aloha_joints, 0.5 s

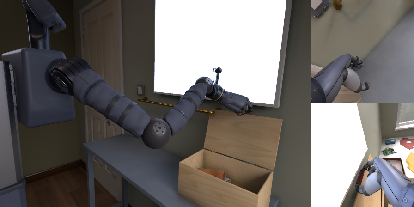R joints 30 50 1 88 8 -74 105, 621 -625 361, 78 -7 -62, -9 -100 0, 28, tips 15 17 124, 15 76 125, 6 44 65, -10 41 57, -21 41 53. L joints 76 57 -100 99 53 -34 38, 580 240 150, 6 -2 -100, -92 39 -6, 52, tips 14 -14 124, 21 -80 126, 4 -80 126, -12 -81 121, -28 -83 109. Torso joints 799. Camera -224 -815 506, 77 63 -15, 63 -77 1
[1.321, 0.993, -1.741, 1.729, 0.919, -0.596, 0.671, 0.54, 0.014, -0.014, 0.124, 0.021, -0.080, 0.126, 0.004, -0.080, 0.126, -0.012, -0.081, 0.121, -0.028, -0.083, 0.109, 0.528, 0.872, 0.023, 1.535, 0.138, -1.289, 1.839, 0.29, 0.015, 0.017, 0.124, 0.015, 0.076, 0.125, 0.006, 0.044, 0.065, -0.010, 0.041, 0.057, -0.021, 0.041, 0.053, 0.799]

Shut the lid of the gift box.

[1.320, 0.999, -1.740, 1.735, 0.916, -0.595, 0.673, 0.54, 0.015, -0.014, 0.124, 0.021, -0.080, 0.126, 0.004, -0.080, 0.126, -0.012, -0.081, 0.121, -0.028, -0.083, 0.109, 0.481, 0.883, 0.056, 1.592, 0.137, -1.312, 1.856, 0.14, 0.016, 0.030, 0.122, 0.016, 0.061, 0.123, 0.006, 0.045, 0.063, -0.011, 0.042, 0.057, -0.021, 0.041, 0.051, 0.799]
